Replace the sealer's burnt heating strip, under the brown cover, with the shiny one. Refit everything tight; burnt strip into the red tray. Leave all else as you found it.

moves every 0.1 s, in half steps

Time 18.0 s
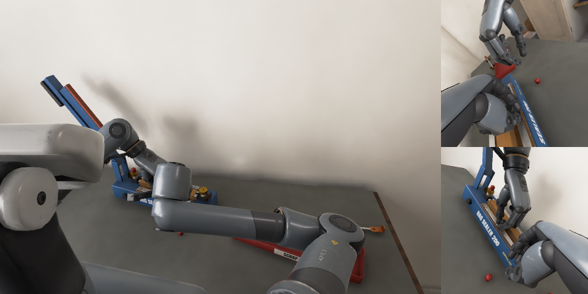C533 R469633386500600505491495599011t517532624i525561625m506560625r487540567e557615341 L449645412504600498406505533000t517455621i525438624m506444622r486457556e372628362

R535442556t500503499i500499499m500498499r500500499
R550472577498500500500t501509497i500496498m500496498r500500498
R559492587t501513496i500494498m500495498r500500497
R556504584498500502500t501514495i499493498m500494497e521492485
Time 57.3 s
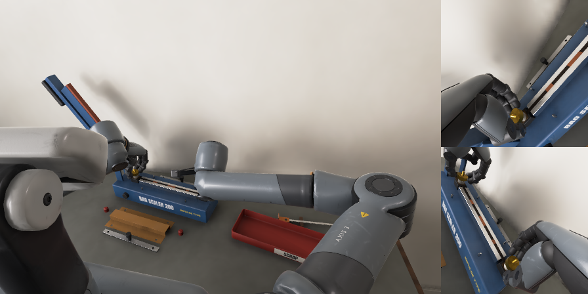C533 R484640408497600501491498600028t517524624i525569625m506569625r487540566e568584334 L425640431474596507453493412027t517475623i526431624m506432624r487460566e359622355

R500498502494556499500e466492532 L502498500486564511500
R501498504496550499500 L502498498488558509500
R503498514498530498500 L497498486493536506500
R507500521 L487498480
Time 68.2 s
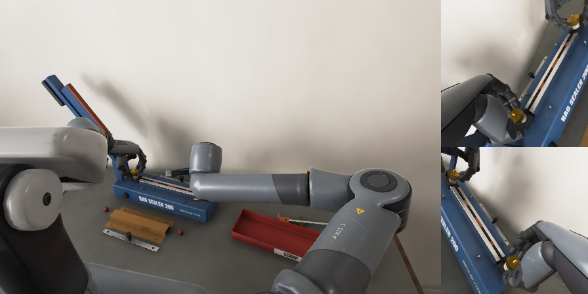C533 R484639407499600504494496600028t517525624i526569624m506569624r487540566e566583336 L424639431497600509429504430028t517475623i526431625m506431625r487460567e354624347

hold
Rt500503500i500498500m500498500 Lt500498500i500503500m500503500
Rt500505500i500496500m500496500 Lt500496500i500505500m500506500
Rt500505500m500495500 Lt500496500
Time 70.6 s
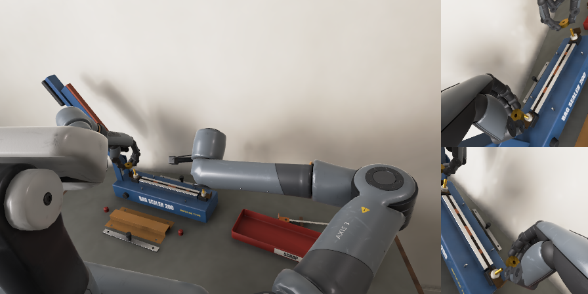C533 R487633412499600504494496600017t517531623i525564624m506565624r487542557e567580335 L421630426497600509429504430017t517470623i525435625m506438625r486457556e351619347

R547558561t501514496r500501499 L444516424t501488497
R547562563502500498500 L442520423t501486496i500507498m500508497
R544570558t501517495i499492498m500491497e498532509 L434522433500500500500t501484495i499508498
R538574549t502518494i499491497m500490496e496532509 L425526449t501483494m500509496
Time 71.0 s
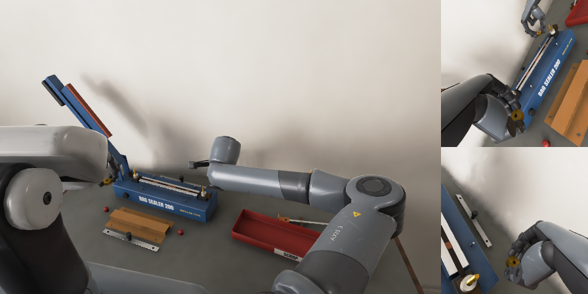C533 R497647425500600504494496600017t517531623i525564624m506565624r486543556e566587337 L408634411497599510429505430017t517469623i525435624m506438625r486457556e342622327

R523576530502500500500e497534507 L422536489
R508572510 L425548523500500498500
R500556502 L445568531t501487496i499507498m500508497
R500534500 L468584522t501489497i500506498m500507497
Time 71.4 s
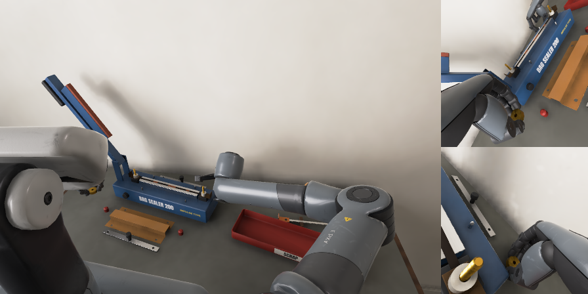C533 R499660428500600505494495600016t517531623i525563624m506565624r486543556e565594338 L394646414498600509429505430017t517469623i525435625m506438625r486457556e342629318

L486584509t501487496i499507498
L496572501t502484495i499508497m500508496
L500554500t501486496i500507498m500507497
R500504498 L500532500t501489497i500505499m500506498
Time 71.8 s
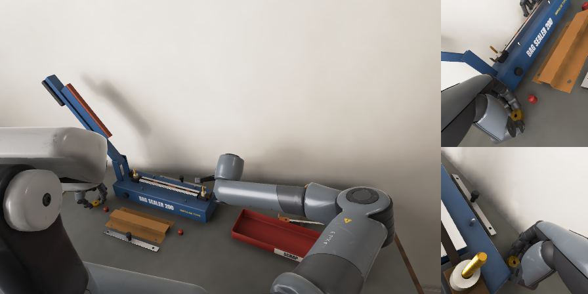C533 R499660427500600505494495600016t517531623i525563624m506565624r486543556e565595338 L393660414498600510429505430017t517470623i525435624m506438625r486457556e343633314

L500514500
hold
hold
Rt501509498i500496499m500495499 Lt501494499i500503499m500503499
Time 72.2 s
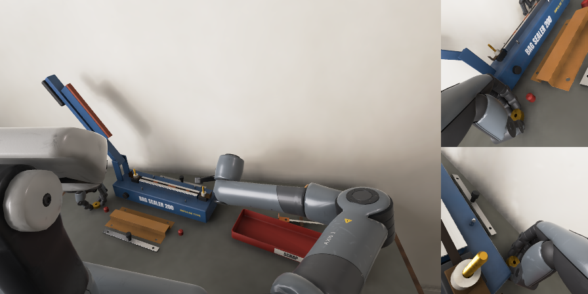C533 R499660427500600505494495600016t517532623i525564624m506565624r486543556e565595338 L393661414498599510429505430017t517470623i525435625m506438625r486457556e344633314

Rt501500500i500499500m500499500 Lt501500500i500500499m500501500
Rt500499500i500501500m500501500 Lt500501500i500499500m500499500
Rt500498500i500501500m500501499 Lt500502500i500498500m500498500
Rt500497500i500502500m500502499 Lt500502500i500498500m500498499
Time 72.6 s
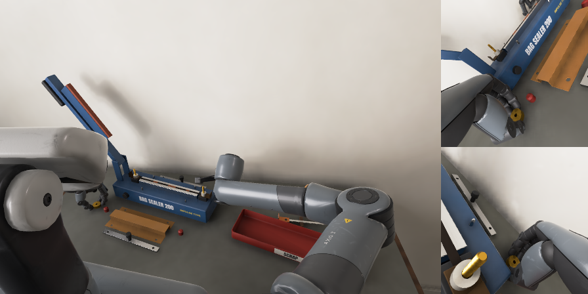C533 R499660427500600505494495600020t517531623i525566625m506567625r486543556e565595338 L393661414498599510429505430020t517471623i525433625m506435625r486457556e344633314

Rt500496500i500502499m500502499 Lt500503500i500497500m500497500
Rt500491501i501506500m500505500r500498504 Lt500508500i501495500m500491499r500502504
Rt500489501m500505500r500497506 L500502500t500510501m500493500r500503506
R500504498t500488501i500503500m500503500r500498507 Lt500511501i500498500m500496500r500502507
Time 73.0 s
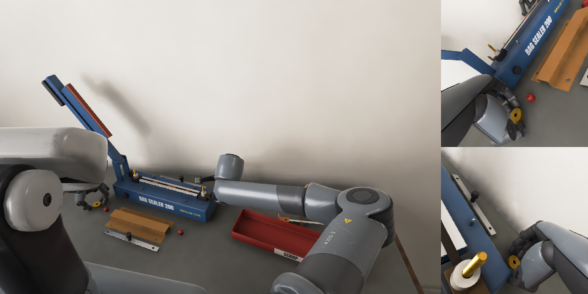C533 R499660427500600505494495600030t517526623i526572625m506572624r487541561e565595338 L393661414498599510429505430032t517476623i526428624m506428625r487459561e344633314

Rt500489501m500500501r500499506 Lt500509501r500501506
R500500500t500491501m500499500r500500504 L500498500t500508501i500501500r500500505
R500490500t500492501r500500503 L500486500
R500468500t500503501i500497501m500496500 L500464500t500496500i500504500m500504499
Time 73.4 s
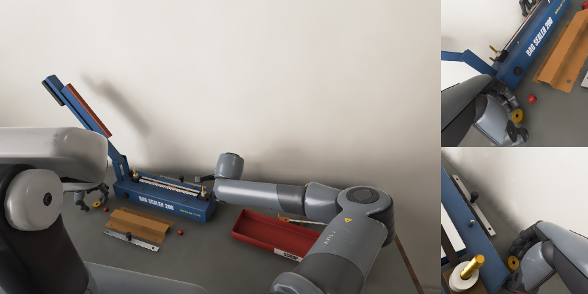C533 R499659427500600505494495600038t517517624i526571624m506572624r487540566e565595338 L393659415498600509429505430039t517484624i526429624m506428625r487460566e343633314

R500438500t500508499i500499500m500498499 L500438500t500492499i500501500m500503499
R500418498t501516497i500496499m500495498r500500498e505454493 L500418500t500496500i500501500m500503500
R500406498t500504500i500498500m500498500r500500501e501448494 L500406500t500498500m500499500
R494410493500502500500t500504499i500497500m500498500r500500499e499454494 L502400498t500493499i500504499m500503499r500500499
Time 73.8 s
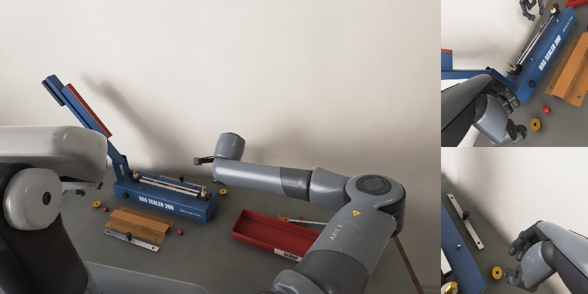C533 R499641427500600505494495600023t517528623i525568624m506568624r487540566e566586337 L393641415498599510429505430031t517478624i526430624m506431624r487460566e342628318

R486428483500504500500t499497501i500501500m500501501r500500501 L503398497t500498500i500502500m500501500r500500501
R480450474500512500500i500501500 L518414488500494500500t500496500m500502500r500501500
R474468465498524500500r500500501 L539440473498484500500t501491498i500504499m500505499r500500498
R468482456498532500500 L559468470498476500500t500498500i500501500m500501500r500500499
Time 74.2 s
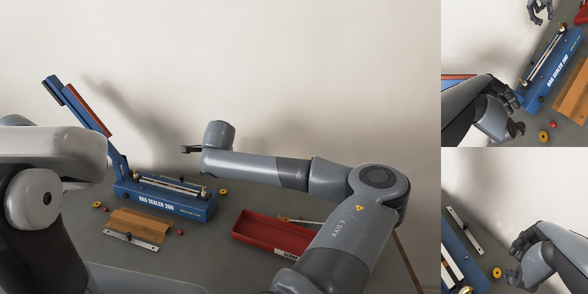C533 R494631421500600505507495600026t517526623i525569624m506568624r487540566e565581336 L399624411497600509435505425019t517470623i525434624m506435624r487460565e340621323

R462492451498536500500 L572488482498472498500t500502500i500499500m500498500r500500501
R460498450498536500500i500499500e476488520 L576498511498474498500
R458502448498534500500e470486523 L573500549498478498500m500498501r500500501e516448570
R466508458498526500500 L566502573498482498500e532460587
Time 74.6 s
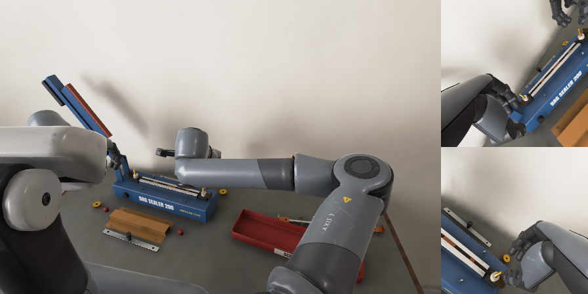C533 R486631409501600504532496595026t517526623i525568624m506568624r487540567e560578341 L414623416495600506449503414026t517474623i525432624m506432624r487460567e341612333

R481516478500516500500 L562504584499482496500e545486590
R494516491 L554518574500484498500
R499508496 L541540554500490498500
L525548531
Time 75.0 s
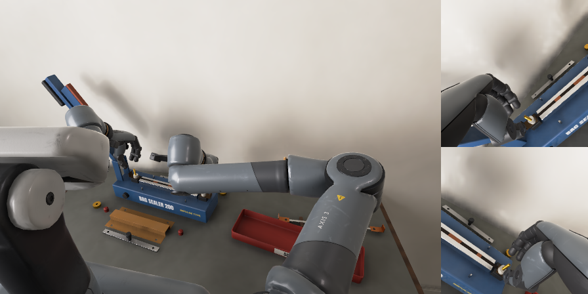C533 R484633407501600504537496593026t517526623i525568624m506568624r487540567e558579342 L424629430496600504458502409026t517474623i525432624m506432625r487460567e350612349

L509540512502498500500
L500524502
R500500500
L502504500
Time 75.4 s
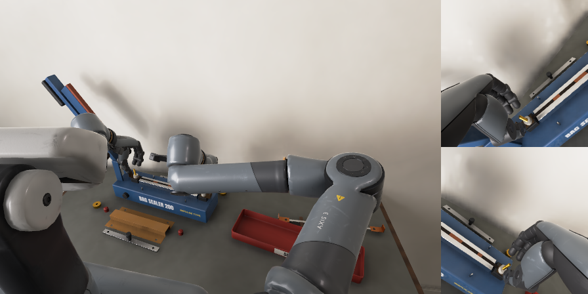C533 R484633407501600504536496593026t517526623i525568624m506568624r487540567e558579342 L425633431496600505459503409026t517474623i525432624m506432625r487460567e351614349

hold
hold
hold
R500508500 L500508500500500498500
R500518500498500500500 L500518500
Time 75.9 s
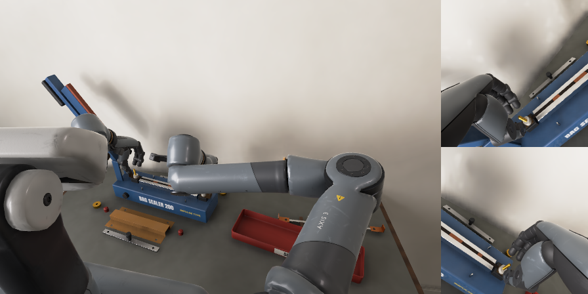C533 R484634407501600504536496593026t517526623i525568624m506568624r487540567e558580343 L425634431496600505459503409026t517474623i525432624m506432625r487460567e351615349

R500532500 L500530500502500498500
R500540500 L500538500
R500536498 L500534500
R500526498 L500524500
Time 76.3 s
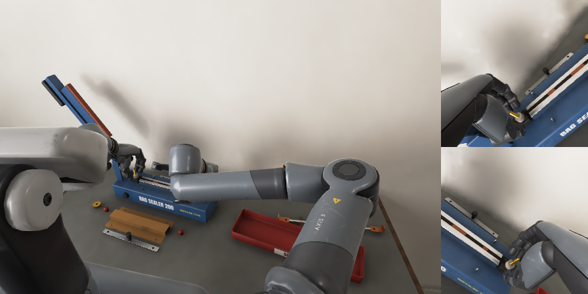C533 R484641407501600503536497593026t517526623i525568624m506568624r487540567e558583343 L425641431497600506459504409026t517474623i525432624m506432625r487460567e351618347

hold
R500504500
R500500500 L500500500
Rt500505500i500496500m500496500 Lt500496501i500503501m500506500
L500500500
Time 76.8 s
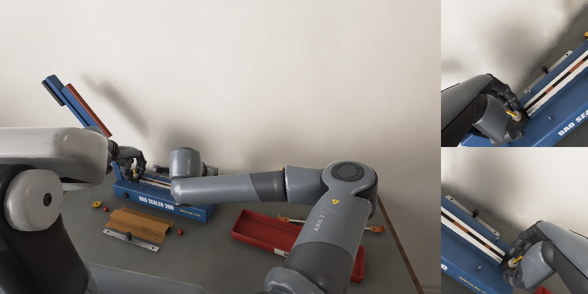C533 R484643407501600503536497593025t517526623i525567624m506568624r487540567e557584344 L425643431497600506459504409025t517474623i525432624m506433625r487460567e351618347

Ri500496500m500496500 Lt500495500i500504500m500506499
Rt500504500i500496500m500496500 Lt500494500i499507500m500506500
Rt500504500i500496500m500496500 Lt500494500m500501500
Ri500496500m500501500 Li499506500m500501499
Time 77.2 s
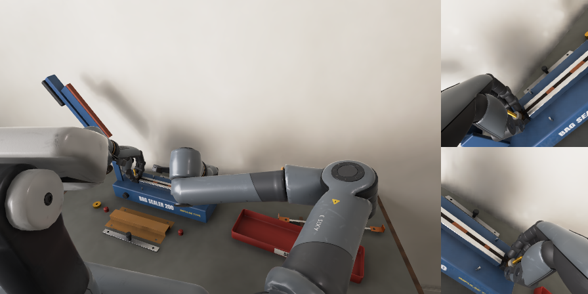C533 R484643407501600503536497593014t517532623i525562625m506564625r487540567e557584344 L425643431497600506459504409013t517467624i525438625m506438626r487460567e351618347

Rt500504500i500495500m500501500 Lt500495500i499507500
Rt500504500i500501500 Lt500497499i500504499m500505499
Rt500504500 Lt501495498i500504498m500506499r500500497
Rt500502499i500497499m500498499r500500499
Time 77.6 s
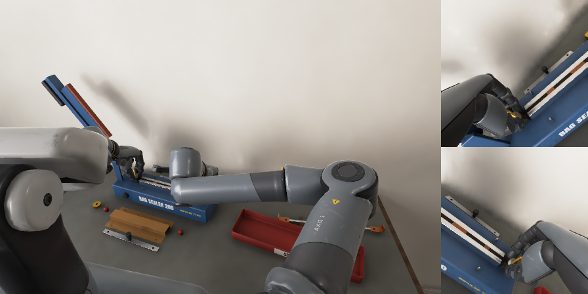C533 R484643407501600503536497593012t517535624i525562625m506565625r487540567e557584344 L425643431497600506459505409009t517465624i525440626m506440625r487460566e351618347

Rt501503499i500495499m500497499r500500497 Li500505498m500503499r500500497
Lm500502499r500500497
R500494500t501504499i500495499m500497499r500500497 L500496498r500500497
R500482498r500500497e500486498 L500486498
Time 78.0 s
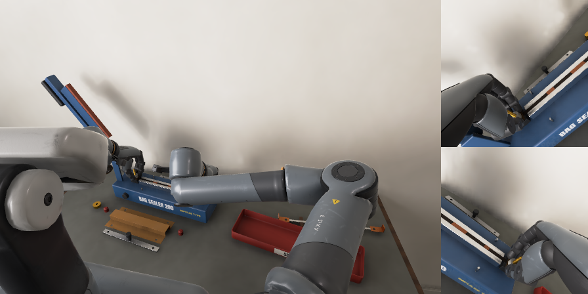C533 R484642407501600503536497593010t517535624i525560625m506563624r487540564e557584344 L425643431497600506459504409009t517465623i525440625m506440625r487460562e351618347

R500466498r500500497e501478496 L500468500
R500450498t500503499i500497499r500501498e503474493 L500454500500502500500t500495499i500503499r500499499
R497442505e497474497 L497448497500500500500
R491438516500496500500e492474500 L494444493500496498500
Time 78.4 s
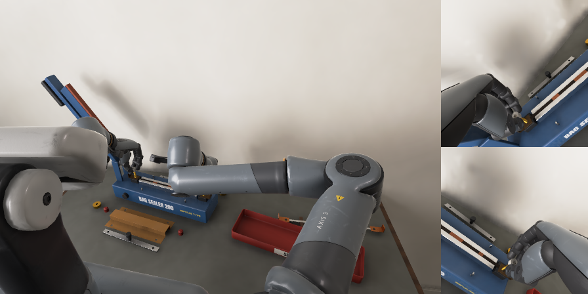C533 R484633408501600503536497593009t516535623i525559625m506562624r487541561e557579343 L425634431497600506458504409008t517465624i525441625m506440624r487459560e351615348

R478448538500486500500e481480508 L484454475498490498500
R460474567502476500500 L470472447497478497500
R448494586502470500500 L460488433497470497500
R443500593502468500500 L458494434499470496500
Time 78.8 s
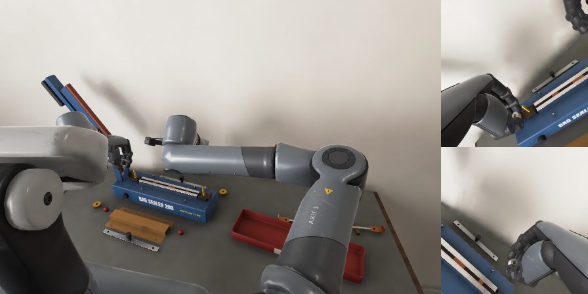C533 R476626420500600503521497598009t516535623i525559625m506562624r487541561e550578347 L419627421499600505472504404008t517465624i525441625m506440624r487459560e345610342

R443504593502466500500 L467494446499476496500
R446510588504466499500 L479496462498484498500
R456530576504472499500t502504499e444522525 L489498480498492500500
R470562556504482499500t502505499e455532520 L496500493498496500500
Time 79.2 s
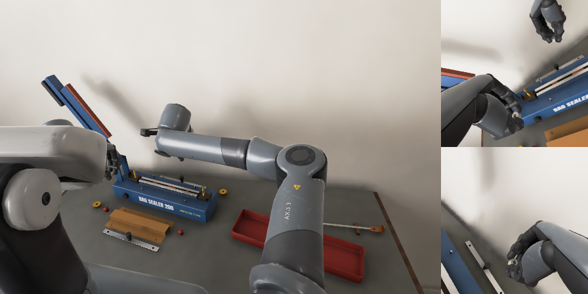C533 R464629438500600504498496600009t516535623i525559625m506562624r487541561e536582354 L414626412500600504485504401008t517465624i525441625m506440624r487459560e341609334

R481582533502490500500r500500499e474540512
R492590512m500499500
R498576502t501504499
R502554500502500502500t501503499
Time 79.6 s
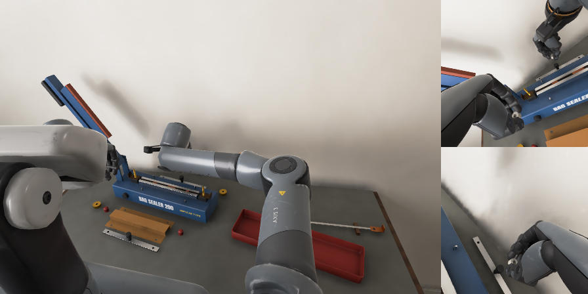C533 R462646443500600504494496600009t517536623i525559625m506562624r487541560e532590356 L414626412500600504485504401008t517465624i525441625m506440624r487459560e341609334

R500530498
Rr500500501
hold
hold
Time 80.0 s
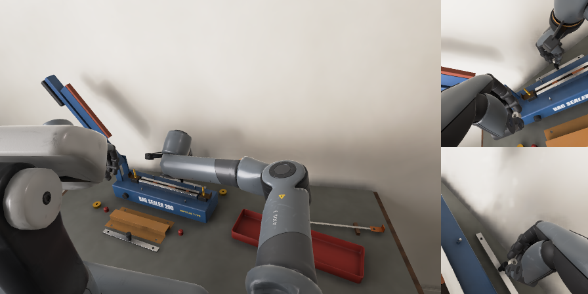C533 R462650443500600505494495600009t517535623i525559625m506562624r487541561e533593356 L414626412500600504485504401008t517465624i525441625m506440624r487459560e341609334

R498508500
R494516501
R494518499
R498514500
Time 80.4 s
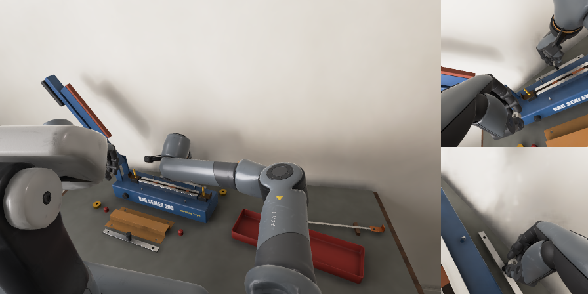C533 R461653443500600505494495600009t517535623i525559625m506562624r487541561e532594356 L414626412500600504485504401008t517465624i525441625m506440624r487459560e341609334

R500508500 L500500498
hold
hold
hold
Rt500501500i500499500
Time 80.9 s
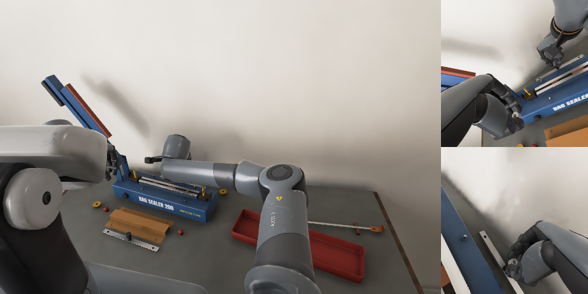C533 R461654443500600505494495600009t517535623i525559625m506562624r487541561e532595356 L414626412500600504485504401008t517465624i525441625m506440624r487459560e341609334

Rt500499500i500499500m500500501
Ri500501500m500501500
Rt500498500i500502500m500502500
Rt500498500i500503500m500503500
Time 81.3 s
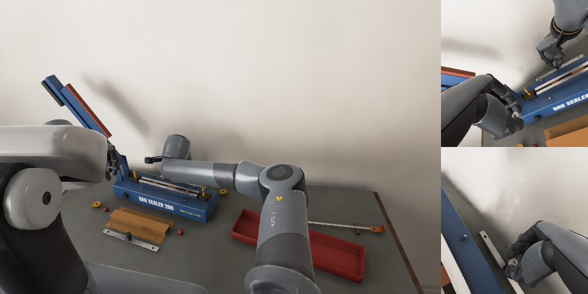C533 R461654443500600505494495600012t517534623i525561625m506563624r487541561e532595356 L414626412500600504485504401008t517465624i525441625m506440624r487459560e341609334

Rt500497500i500503500m500504500
Rt500495500i500504500r500499502
Rm500501500r500499504
Rr500499505
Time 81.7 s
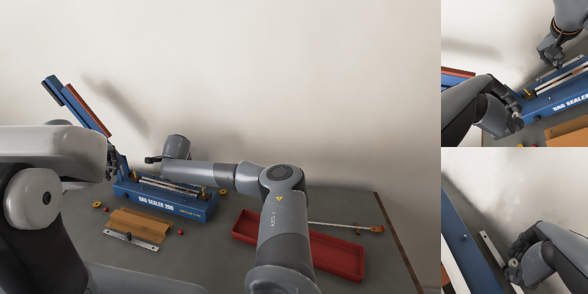C533 R461654443500600505494495600020t517529623i525565625m506566624r487540564e532595356 L414626412500600504485504401008t517465624i525441625m506440624r487459560e341609334

hold
R500492500
R500480500r500500501
R500456500t500504500i500496500m500496500e502474500
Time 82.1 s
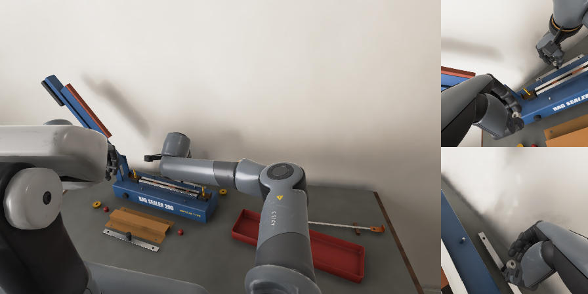C533 R461651443500600505494495600021t517528623i525565625m506566624r487540566e532594356 L414626412500600504485504401008t517465624i525441625m506440624r487459560e341609334

R500430500e503458497
R505422495500498500500t500501500i500499500m500501500
R511436485500494500500t501505499i500497499m500498499r500500499
R518454478502484502500t500501500i500499500m500498500r500500501
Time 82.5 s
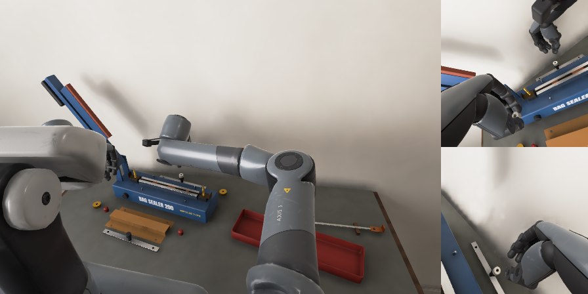C533 R462636441499600506490494599013t517533623i525562624m506563624r487540566e534586355 L414626412500600504485504401008t517465624i525441625m506440624r487459560e341609334

R524476468503472503500t500502500i500497500m500498500r500500499
R530488462503464503500t500503500i500498500m500499500r500500498 Li500501500m500503499r500499499
R533496458503462503500t500499500i500501500r500500501
R535498455503462503500i500501500m500499500r500500501
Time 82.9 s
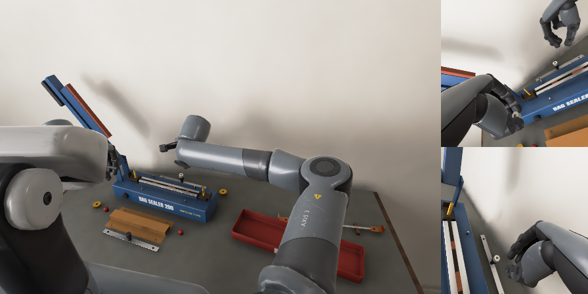C533 R469634433495600508465491593010t517534623i525560625m506561624r487540566e549586349 L414626412500600504485504401008t517465624i525440625m506440625r487458559e341609334

R535498455503462505500e565496459
R535500455503462505500
R535498455503462503500
R535498455503462503500 Lt501496499i500502499
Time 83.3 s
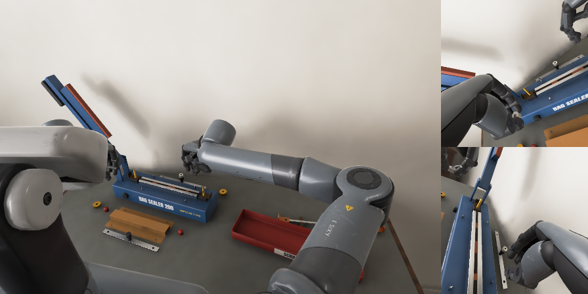C533 R476633423489599509440486579012t517532623i525561625m506561624r487540567e562585340 L414626412500600504485504401008t517465624i525440625m506440625r487458559e341609334

R533498456503462505500 Lt501497499m500502499r500501501
R533500456503462503500
R535500455503460503500
R535500455503460503500 Lr500500501
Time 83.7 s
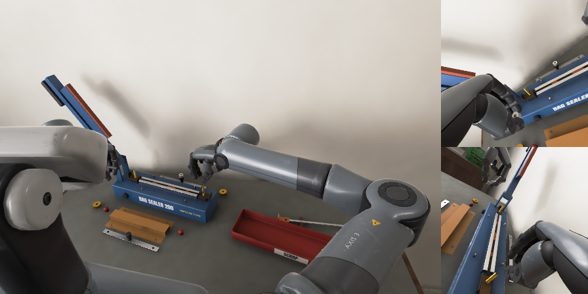C533 R483633413484598509421482558012t517532623i525561625m506561624r487540567e571586331 L414626412500600504485504401009t517466624i525441625m506441624r487459560e341609334

R535498457503462503500
R532498462503466503500
R525500468503472503500
R516500478500480502500
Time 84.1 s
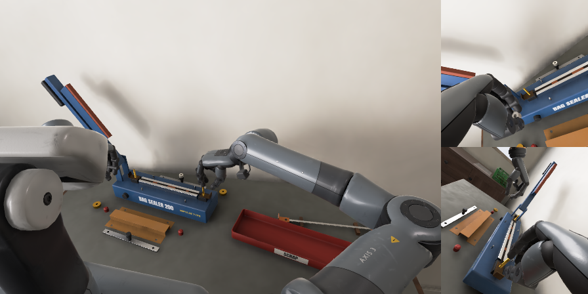C533 R490633406479597508410478538012t517532623i525561625m506561624r487540567e576589325 L414626412500600504485504401009t517466624i525441625m506441624r487459561e341609334

hold
Lt500496499
hold
R500500500
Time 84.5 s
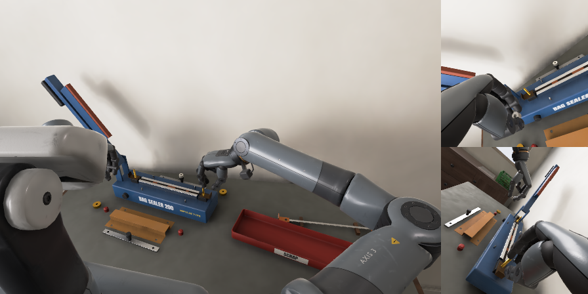C533 R490632405479598507409478536012t517532623i525561625m506561624r487540567e576590325 L414626412500600504485504401009t517466624i525441625m506440624r487459561e341609334

R502504500i500499500 Lt501495499r500500499
R502512500498500498500t500505499i500497499m500498499r500500499
R502526498497498497500t500501500i500498500m500499500r500501500
R502538498t500504499i500498499r500500499e498504502 Lm500503499
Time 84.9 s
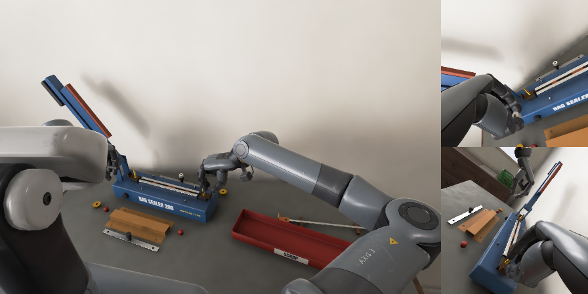C533 R490636405480598505409480535008t517534623i525559624m506560624r487540566e576591325 L414626412500600504485504401009t517465624i525441625m506440624r487459560e341609334

R502538500500500498500t501509498i500495499m500496499r500500498
R502528500t500499500i500499500m500501500r500500501
R500520498t501505498i500497499m500498499r500500499
Rt499495502i500503501m500502502r500500502
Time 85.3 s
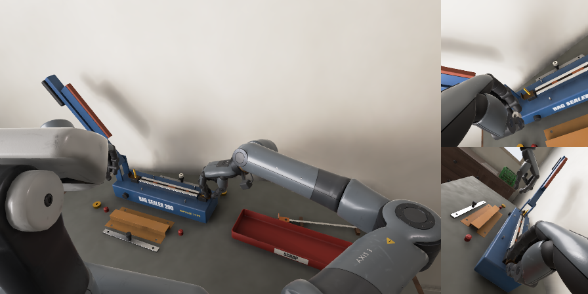C533 R490642405481598505409480536002t517538622i524556624m506558623r487540566e576592325 L414626412500600504485504401008t517465624i525441625m506441624r487459560e341610334

Ri500503501r500500501
Rt499497502m500500501 L500500500
Rt500504500m500495500
Rt500506500m500494500
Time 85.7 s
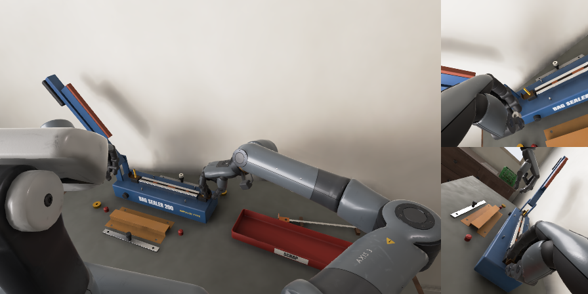C533 R490642405481598505409480536005t517537624i525559625m506557625r487540567e576592325 L414626412500600504485504401008t517465624i525441625m506441624r487459560e341610334

hold
Rt500504500m500499500
R500496500501500506500t501506498i500496499m500496498r500500499
R500488500505500511500t502513495i499492498m500493496r500500497
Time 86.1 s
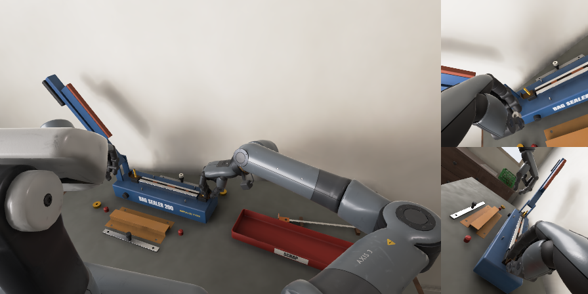C533 R490641405478597506409477535000t517541624i524558624m506555625r487540566e576592325 L414626412500600504485504401008t517465624i525441625m506441624r487459560e341610334

R502480500507500513500t502515494i499491497m500491495
R502476498505500513500r500500497
R500472500502500510500t501514494i499493497m500490495r500500497
R500466500501500506500t502515494r500500497
